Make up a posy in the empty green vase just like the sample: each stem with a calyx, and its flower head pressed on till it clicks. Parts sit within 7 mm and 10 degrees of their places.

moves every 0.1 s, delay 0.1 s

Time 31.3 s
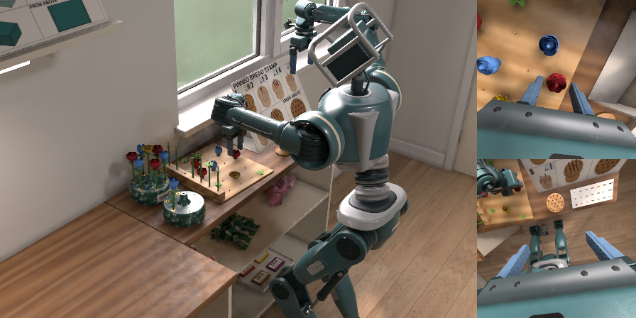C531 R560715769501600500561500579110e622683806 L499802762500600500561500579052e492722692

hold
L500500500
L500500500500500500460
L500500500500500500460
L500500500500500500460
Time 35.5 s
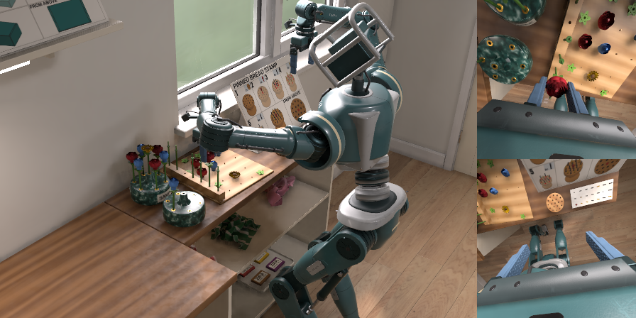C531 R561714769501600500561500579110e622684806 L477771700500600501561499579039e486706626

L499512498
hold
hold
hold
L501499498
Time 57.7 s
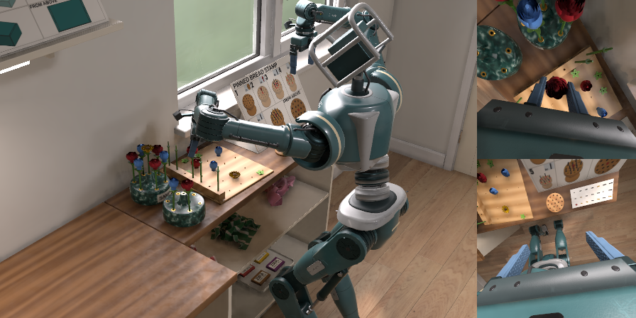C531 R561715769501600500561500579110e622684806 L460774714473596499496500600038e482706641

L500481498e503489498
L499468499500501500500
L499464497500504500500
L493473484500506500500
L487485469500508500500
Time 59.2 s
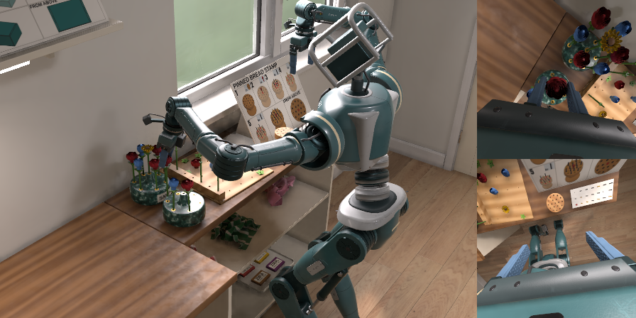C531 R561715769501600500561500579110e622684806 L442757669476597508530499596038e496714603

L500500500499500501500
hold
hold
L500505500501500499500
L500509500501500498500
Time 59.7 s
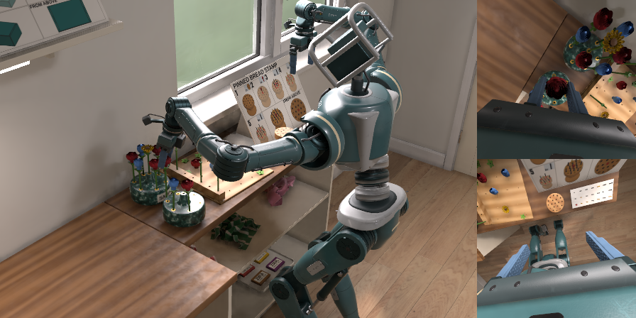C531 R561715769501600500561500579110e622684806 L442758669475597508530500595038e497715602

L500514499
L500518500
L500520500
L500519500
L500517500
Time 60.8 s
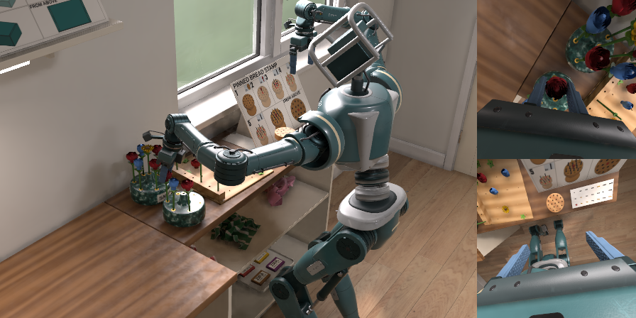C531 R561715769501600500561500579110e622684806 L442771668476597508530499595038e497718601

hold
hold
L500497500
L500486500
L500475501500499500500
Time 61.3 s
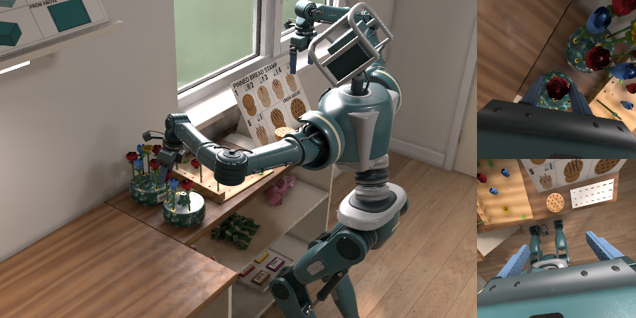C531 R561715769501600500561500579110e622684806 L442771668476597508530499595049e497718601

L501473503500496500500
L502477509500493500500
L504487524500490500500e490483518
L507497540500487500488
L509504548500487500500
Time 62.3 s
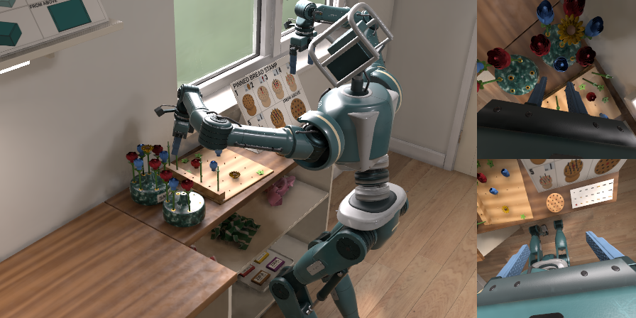C531 R561715769501600500561499579110e622684806 L448763701475597499494500600037e485704630

L510512549500487500500
L510516547500486500500
L509525541501485500500
L506535532501485500500
L503545519500485500500
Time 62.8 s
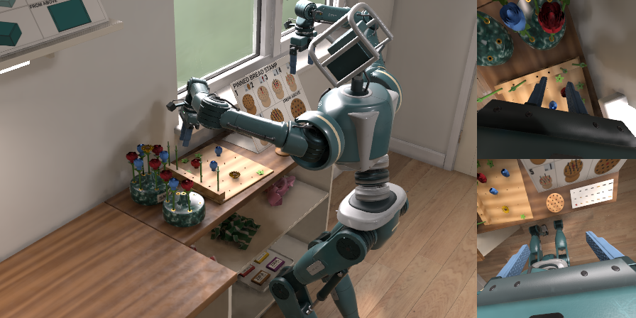C531 R561715770501600500561500579110e622684806 L453773729476597491465500594037e483707664

L501548507500486500500
L500540500500490501500
L500530498500493501500
L500516500501496500500
hold
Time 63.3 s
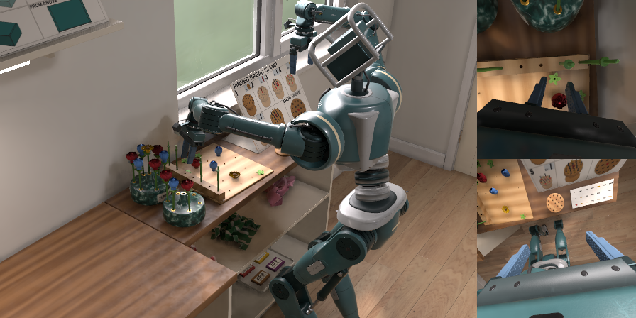C531 R561715769501600500561500579110e622684806 L454795732478596486446500584037e483717671

hold
hold
hold
L500512499
L500524498e500509504
L501527498
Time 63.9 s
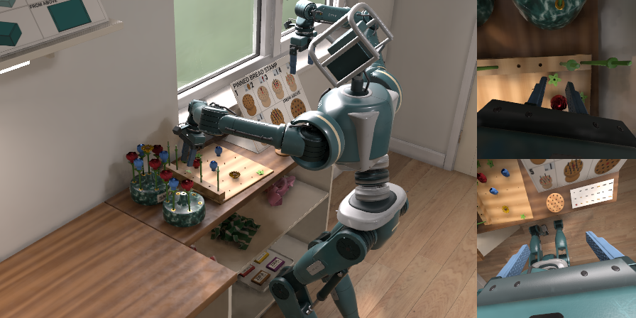C531 R561715769501600500561500579110e622684806 L454797732478597486446500584037e483718671

L500520499
L500512499
L500504500
hold
L500500500500500500463
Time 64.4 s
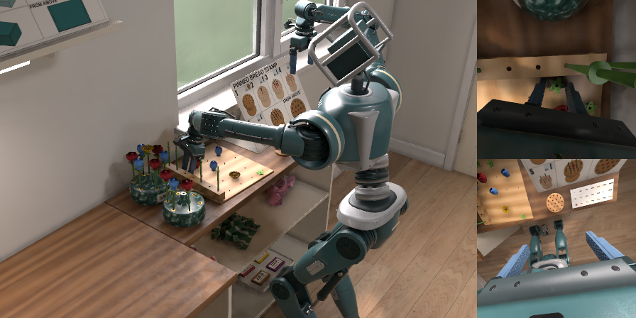C531 R561715769501600500561500579110e622683806 L454806731478597486446500584037e483722672

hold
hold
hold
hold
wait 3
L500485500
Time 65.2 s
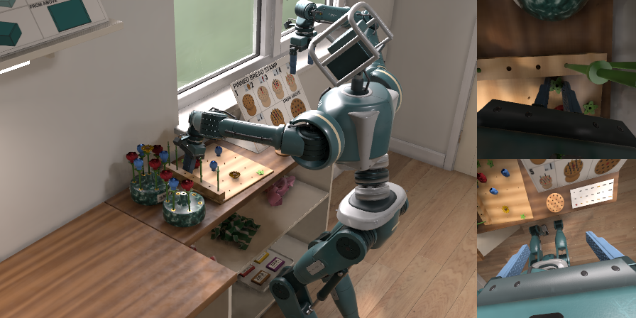C531 R561715769501600500561500579110e622683806 L454806731478597486446500584023e483722672

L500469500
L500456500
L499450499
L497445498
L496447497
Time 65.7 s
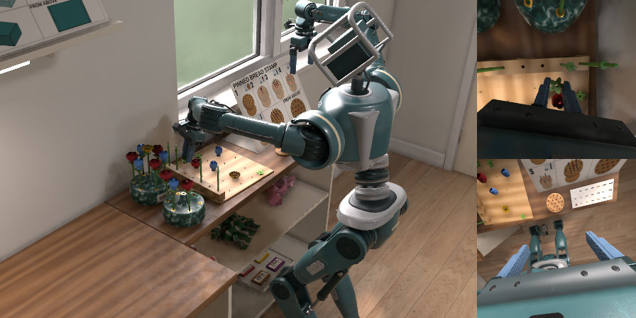C531 R561715769501600500561500579110e622683806 L454788731478597486446500584024e483713668

L492455495
L488463493
L484479491
L482493490
L488500494
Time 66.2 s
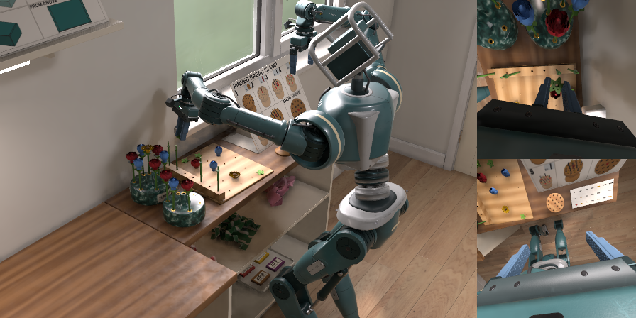C531 R561715769501600500561500579110e622683806 L449766728479597486446500584023e484704664

hold
hold
L500500500
hold
hold
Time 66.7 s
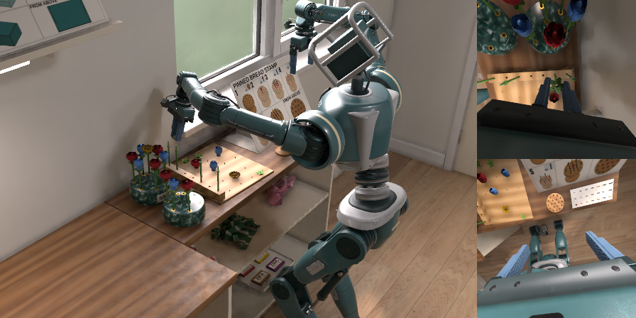C531 R561715769501600500561500579110e622683806 L445766726478597486446500584023e483705664

hold
L499508501e501500503
L498516502
L498518501
L499518500
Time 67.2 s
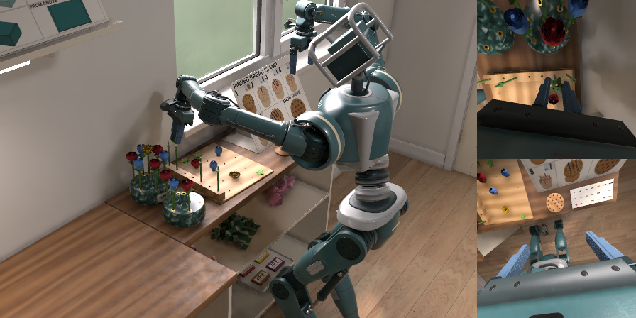C531 R561715770501600500561500579110e622684806 L445770727479597486446500584023e484706665

L500518500
L501517500
L501510500
hold
hold
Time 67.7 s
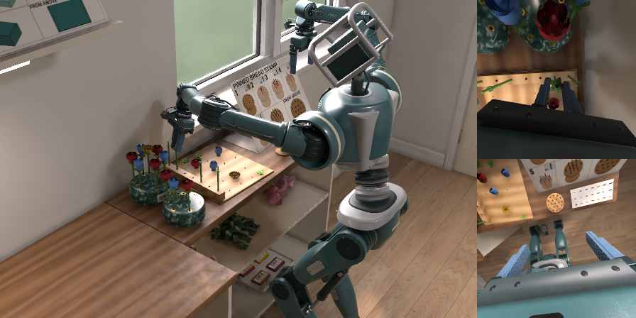C531 R561715769501600500561500579110e622683806 L445777727478597486446500584023e483709665

hold
L499502500500500500512
hold
hold
L500499500
L501494500500501500500
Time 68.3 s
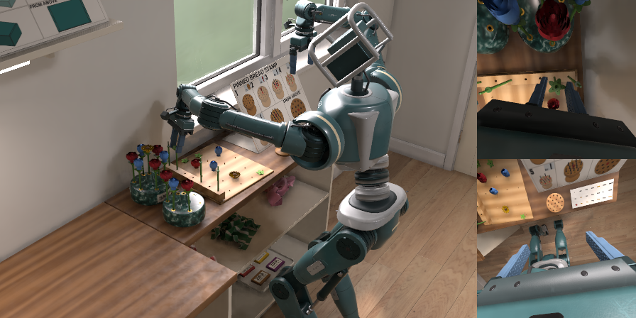C531 R561715769501600500561500579110e622684806 L445778727478597486446500584035e483709665

L501486501500502499500
L506485507501505498500
L516491516501509496500
L525502525501512494507
L529512531502513494500
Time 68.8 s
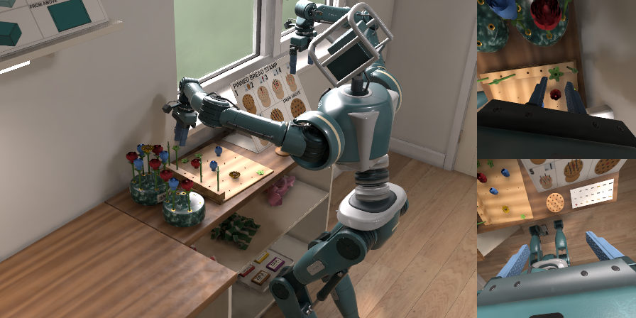C531 R561715769501600500561500579110e622683806 L450773732481598489455501589035e483708666

L532518534502513494500
L532520533502512494500
L532521532502511494500
L531521531502511494500
L531521532502511494500
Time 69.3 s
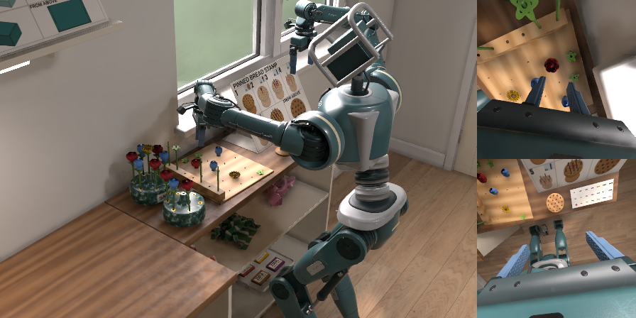C531 R561715769501600500561500579110e622683806 L469784752492600496480502598042e487716681

L530521532502511495500
L527519528502510496500
L521514521502507496500
L513509513501504498500
hold
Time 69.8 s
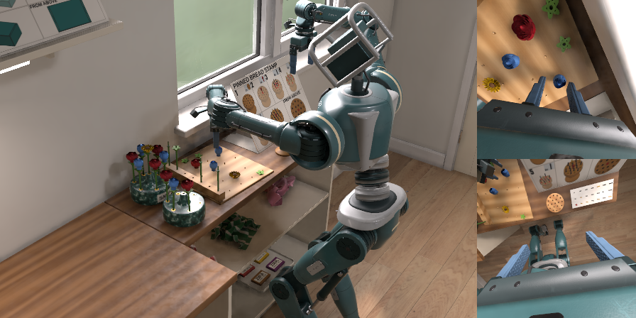C531 R561715769501600500561500579110e622683806 L482793765500600500495500600042e492723692

hold
hold
L500500500
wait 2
L501507502
L502514504
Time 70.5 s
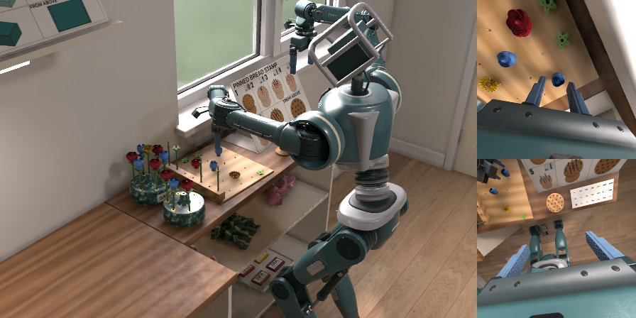C531 R561715769501600500561500579110e622683806 L482794765499600500495500600042e493724693

L501517503
L500516501
L500516500e502505502
L500514500
L500508500
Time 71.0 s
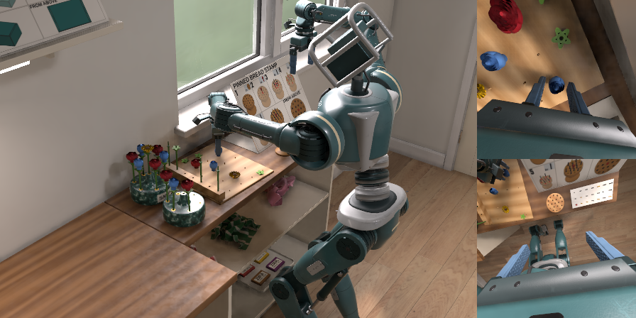C531 R561715769501600500561500579110e622684806 L482803766499600500495500600042e494728695

hold
hold
L500500500500500499460
L500500500500500499460
L500500500500500500460
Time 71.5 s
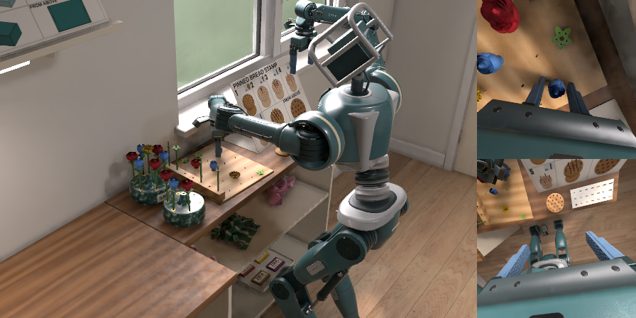C531 R561715769501600500561500579110e622684806 L482804766500600500495500600033e494729695

L500499500500500500467
hold
hold
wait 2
L499486500
L498471498
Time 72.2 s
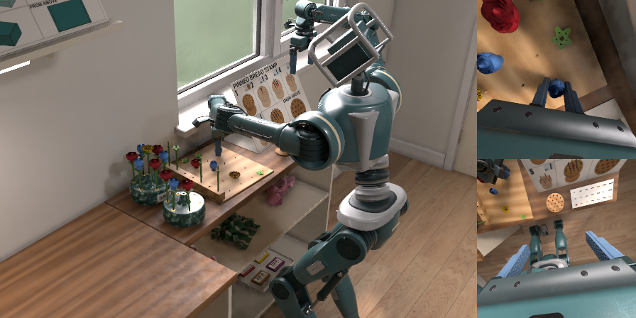C531 R561715769501600500561500579110e622684806 L482803766500600500495500600028e494727694

L494458494
L489453488
L482455481500500500500
L476461474
L470468469
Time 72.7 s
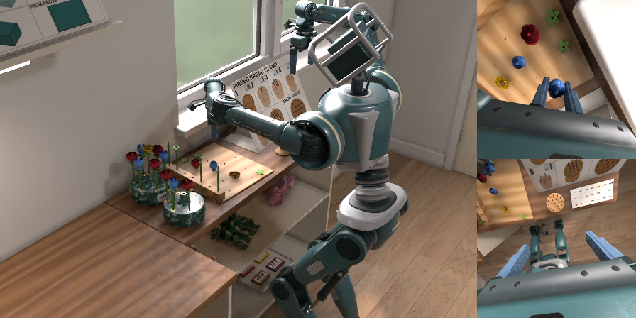C531 R561715770501600500561500579110e622684806 L476780759500600500495500600028e489715684

L467475466
L465482464
L465485463
L464486463e494492473
L465486464
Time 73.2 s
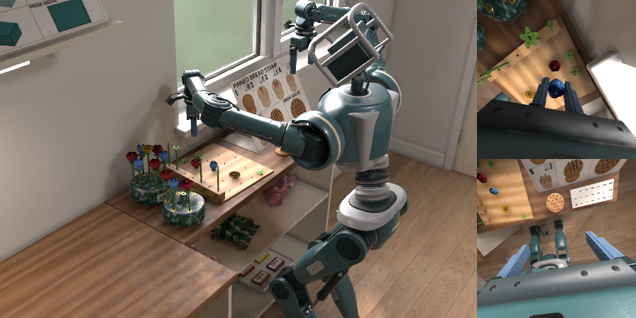C531 R561715769501600500561500579110e622684806 L459769742500600500495500600028e484711671

L471489471
L479492479
L489496489
L496499497
L500500500
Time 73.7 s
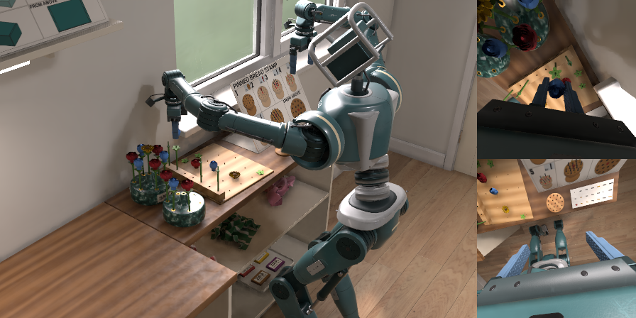C531 R561715769501600500561500579110e622683806 L446764728500600500495500600028e482709662

hold
L500500500
hold
hold
L500507499
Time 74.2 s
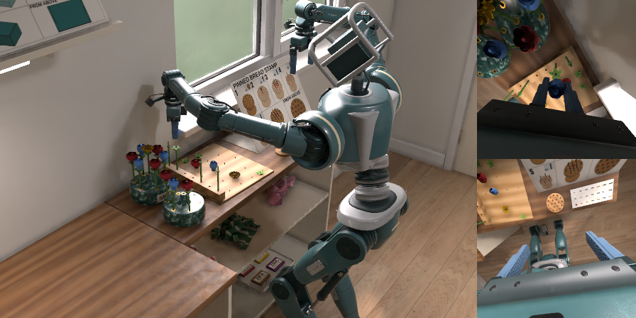C531 R561715769501600500561500579110e622683806 L446764728500600500495500600028e482709662

L499514499
L499517499
L500517500
L500517500
L500515500
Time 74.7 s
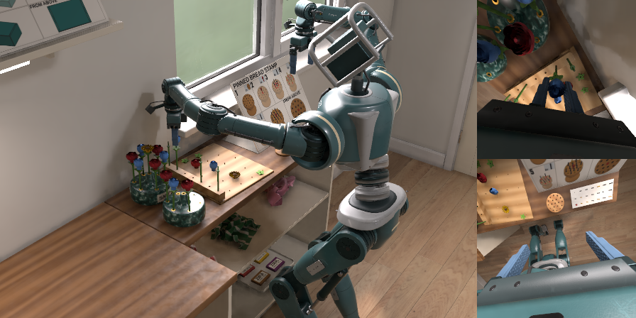C531 R561715769501600500561500579110e622683806 L445772728500600500495500600028e482713662

L500512499
hold
L499508499500500500500
hold
hold
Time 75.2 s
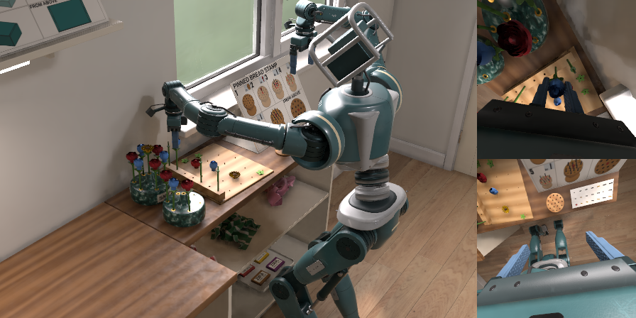C531 R561715769501600500561500579110e622683806 L445773728500600501495499600028e481713661

L500493499
L500479499
L500468499
L502466496500499500500
L507474484499498500500
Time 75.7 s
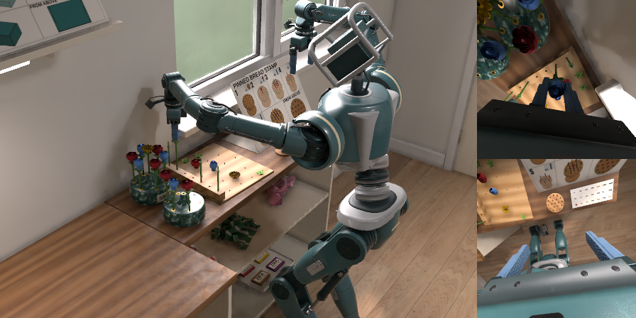C531 R561715769501600500561500579110e622683806 L446762727500600501495499600028e482708661

L512483469499497500500
L516489458500497500500e501491452
L518493453500496499500e504495448
L519496452500496499500e506500448
L519497452500497499500
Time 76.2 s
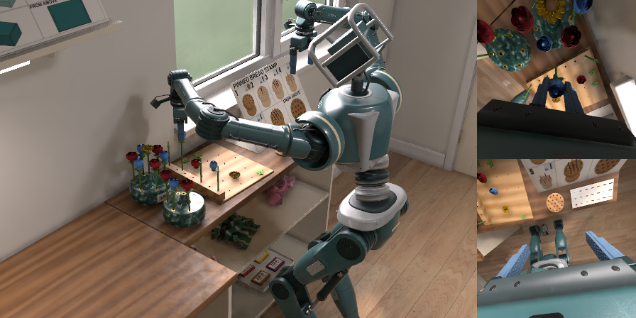C531 R561715769501600500561500579110e622684806 L454756705499600500488499599028e483705635

L519497451500497499500
L519497451499497500500
L519496452499497500500
L519497452499496499500
L517499454500496499500
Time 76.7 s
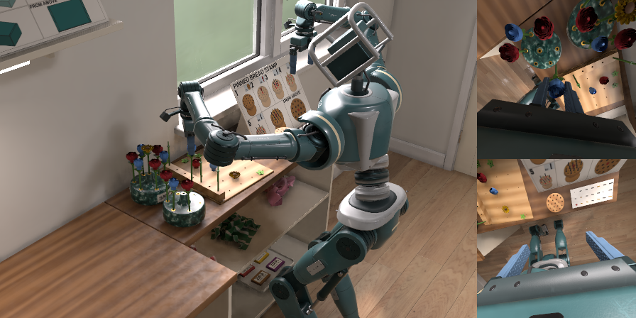C531 R561715769501600500561500579110e622683806 L465754678499600500482500598028e492711609

L515501460500497500500
L510506474499498500500
L504509488
L501507496
hold
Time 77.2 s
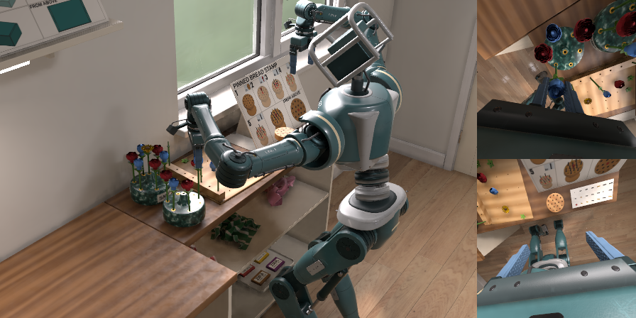C531 R561715770501600500561500579110e622683806 L470756666500600500479500598028e499718599

hold
hold
hold
L501504501501499499500
L502510501501499498500
L501515501
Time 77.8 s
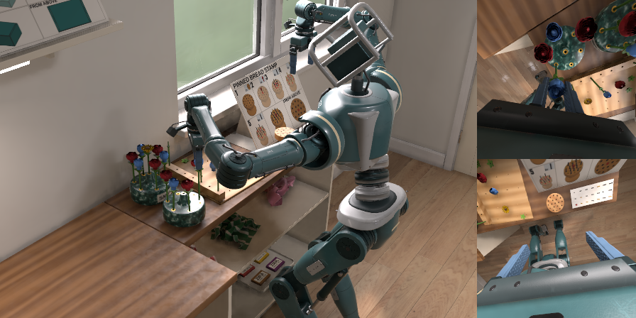C531 R561715769501600500561500579110e622683806 L470758666501600501478499598028e499718598

L500518500
L500520500501500500500
L500520500
L500516500
L501512500
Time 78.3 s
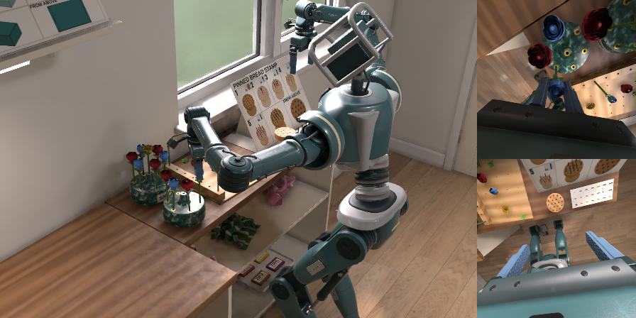C531 R561715769501600500561500579110e622683806 L470769666502600501478499598028e500720597

L500507500
hold
hold
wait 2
L500500500500500500511
hold
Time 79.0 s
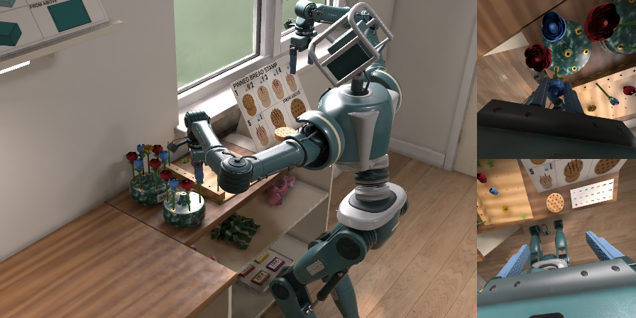C531 R561715769501600500561500579110e622683806 L470771666501600501478499598029e500721597

hold
hold
L500497500
L500486500
L500475500500501500500
